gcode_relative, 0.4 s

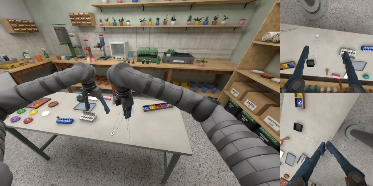R 440 154 244, 15 3 -99, -75 -65 -13, 3. L 475 360 210, 0 0 -100, 0 100 0, 124. Camera 107 17 625, 81 16 -56, 19 -98 0

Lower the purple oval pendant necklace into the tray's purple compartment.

T1 G91 G1 X37.5 Y-23.6 Z21.6 A-2.1 B-3.3 C11.7 S0.2
